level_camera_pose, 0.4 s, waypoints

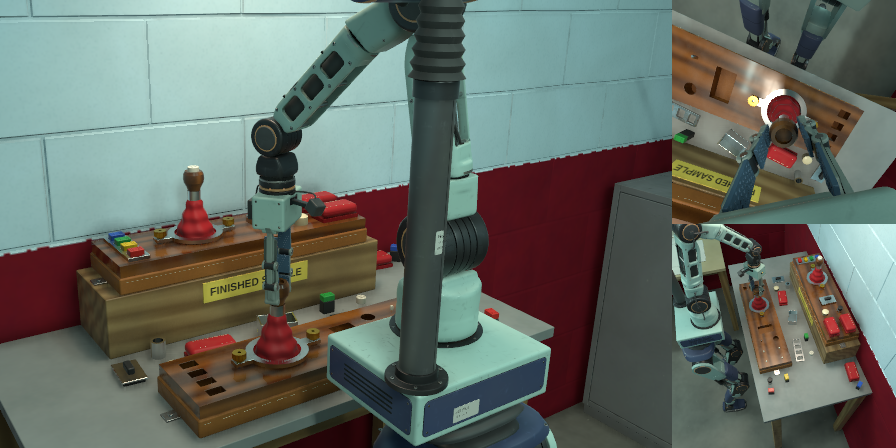R -91 553 1280, 1 100 0, -29 0 -96, 47. Base. Camera 751, 1 32 95, 100 -3 0
R477638570501600500471500404047 B500500500

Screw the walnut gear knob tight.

R477638570501600499478500403052
